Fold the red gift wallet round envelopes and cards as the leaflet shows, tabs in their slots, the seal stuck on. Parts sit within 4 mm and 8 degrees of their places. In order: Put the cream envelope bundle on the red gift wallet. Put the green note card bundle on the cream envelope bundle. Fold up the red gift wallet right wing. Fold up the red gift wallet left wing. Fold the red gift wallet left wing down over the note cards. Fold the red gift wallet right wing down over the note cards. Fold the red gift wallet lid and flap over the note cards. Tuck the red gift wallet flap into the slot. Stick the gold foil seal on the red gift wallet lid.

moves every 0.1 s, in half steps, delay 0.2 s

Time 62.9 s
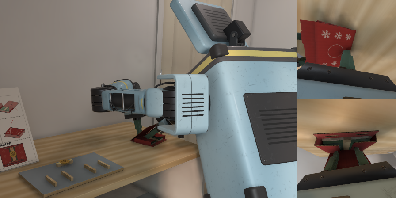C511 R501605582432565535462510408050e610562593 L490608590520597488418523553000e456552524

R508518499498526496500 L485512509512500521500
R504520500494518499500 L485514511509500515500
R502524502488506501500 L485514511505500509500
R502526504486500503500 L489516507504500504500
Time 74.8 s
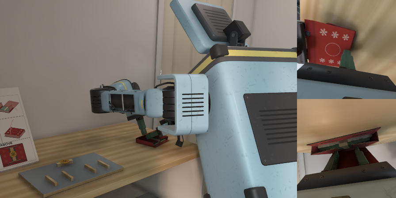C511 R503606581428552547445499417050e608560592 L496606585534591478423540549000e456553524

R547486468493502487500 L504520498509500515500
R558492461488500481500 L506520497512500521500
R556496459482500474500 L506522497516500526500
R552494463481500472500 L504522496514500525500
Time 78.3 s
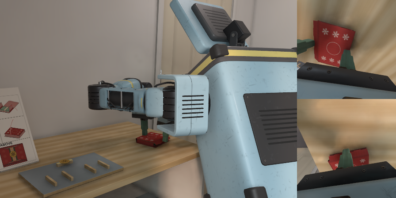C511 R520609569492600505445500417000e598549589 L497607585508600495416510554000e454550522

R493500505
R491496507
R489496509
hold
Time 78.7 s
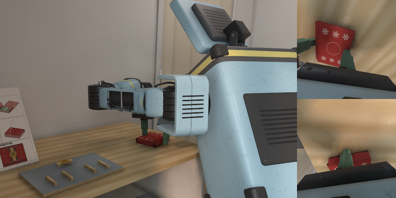C511 R520611569493600504445500416000e598550589 L497607585508600495416510554000e454550522

R491498507 L504518496498500498500
R491498507 L507512495493500489500
R489498509 L511508493488500481500
R489500507 L521506486482500474500
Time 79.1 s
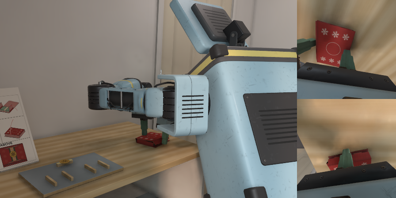C511 R519611570493600504445500416000e597550589 L496607586508600495416509554000e454550522

R493500505 L532504479481500470500e504514502
L536506477481500470500e504516502
L538508475482502472500
L528510482488502481500
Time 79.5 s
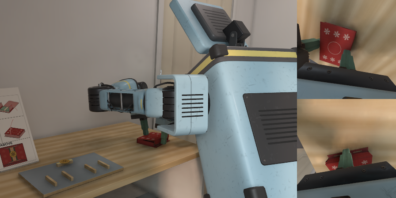C511 R518611570493600504445500416000e596550588 L499606584524596486419528551000e454551522

R493498505
hold
L511512493
hold
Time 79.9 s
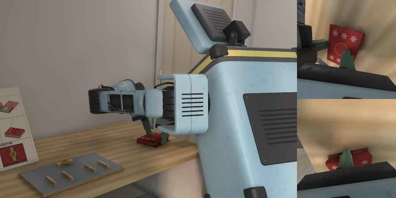C511 R518612570493600504445500416000e596550589 L503606581535591479423541549000e454553522

hold
R493498505504500504500 L509510495
R494498503504500504526 L507508495
L504510496
R496498504502500502540 L502514498
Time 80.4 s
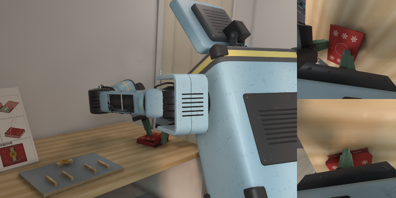C511 R518612570493600505445500416000e596550589 L503606581535591478423541549000e454554522

R498498502502500502531 L498516502
L496520502
L498520502
L498520502
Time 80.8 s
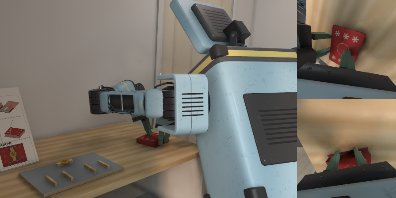C511 R518611570492599506445500416051e597550589 L503606581536591478424542549000e455554522

hold
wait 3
R500502502 L498518502
R502502500
R504502498
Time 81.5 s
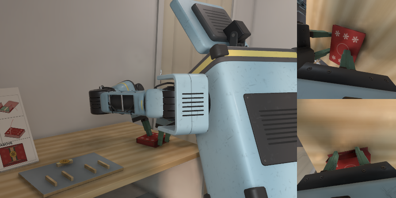C511 R518611570491599506445500416052e597550589 L503606581536590477424543549000e455554523

hold
L498520502
hold
hold
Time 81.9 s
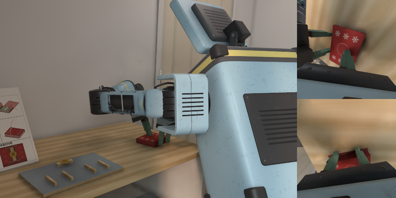C511 R519611570491599506445500416052e597550589 L503607581536590477424543549000e455554523

R500502502
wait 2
R512484505494500499468
R525470514490502499500
R535470537480500498500
R537476560472498499468
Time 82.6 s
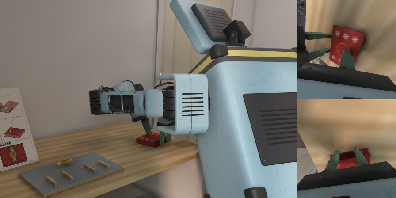C511 R521609570491600504445498417040e599550590 L503607581536590477424543549000e455554523

R529486577472500503500
R517496580473500508500
R506500563479500510500
R500502544487500509500
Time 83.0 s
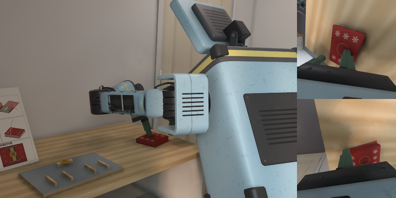C511 R528604583489598485445482418000e609550595 L503607581536590477424543549000e455554523

R498502524
hold
R498502502500500500500
hold
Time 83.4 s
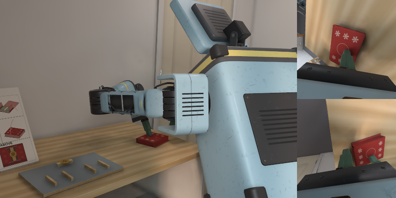C511 R528604591484596477447472420000e613553596 L503607581536590477424543549000e455554523

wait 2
R468514515487500507500
R441528527474500516500 L498520500
R439532525468500521500 L498522500
R453524514470500519500 L498524500
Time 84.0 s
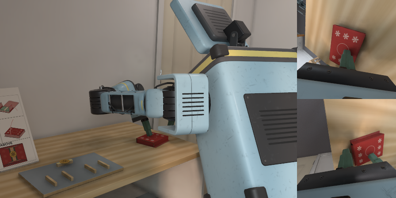C511 R524606593481594471448465422000e611555595 L503607581536590477424543549000e455554523

R468514499483500512500
R479506488
R487502487
R489502487
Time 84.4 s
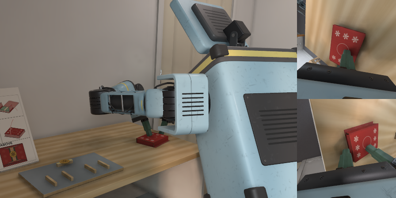C511 R515610595471585456453447429000e602561590 L503607581536590477424543549000e455554523

R486502483
R486500481
R486500481
hold
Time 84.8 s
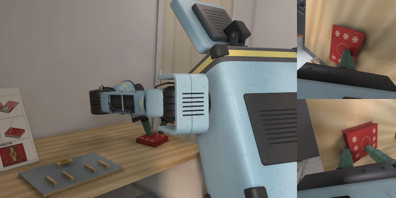C511 R515610594471586457452448429000e602561590 L503607581536590477424543549000e455554523

hold
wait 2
R502498502500498500500
R520492520504500496500 L500522502
R548478529513500491500 L500512502
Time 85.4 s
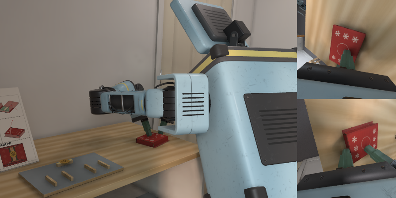C511 R514610594471586458452449429000e602561590 L503607581536590477424543549000e455554523

R569470533521500486500 L498498502
R576464525524500484500 L496472500
R573464519522500484500 L491448491502500502540
R559472512517500488500 L464454460503502506540e469470461
